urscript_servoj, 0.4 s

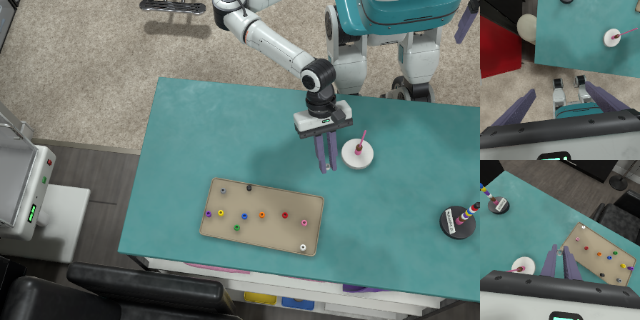R joints 103 70 -94 108 -99 71 32, 547 -344 962, 50 6 -86, 13 -99 1, 16. L joints 132 27 -91 105 -48 98 -100, 325 78 1109, 0 0 -100, 0 -100 0, 128. Torso joints 297. Base. Camera 1017 -551 2194, -39 -1 -92, 14 99 -6
servoj([1.7998, 1.2273, -1.6376, 1.8836, -1.7319, 1.2340, 0.5590]) # right
rq_move(224) # right
servoj([2.3103, 0.4782, -1.5818, 1.8279, -0.8459, 1.7108, -1.7419]) # left
rq_move(0) # left
set_torso([0.297])
set_base([0.000, 0.000, 0.0000])

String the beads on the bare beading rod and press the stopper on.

servoj([1.8890, 1.2191, -1.6285, 2.1510, -1.6957, 1.3265, 0.7469]) # right
rq_move(255) # right
servoj([2.3102, 0.4783, -1.5822, 1.8294, -0.8471, 1.7094, -1.7414]) # left
